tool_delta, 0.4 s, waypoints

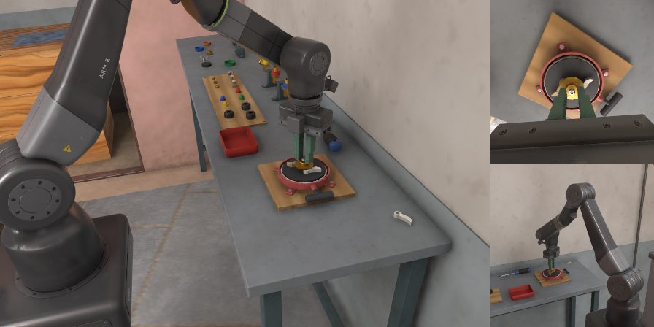R 107 468 762, 0 100 0, 74 0 -67, 17. Base. Camera 542, -3 53 84, 100 6 0

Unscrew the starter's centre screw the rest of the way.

R500500500500500499490 B500500500
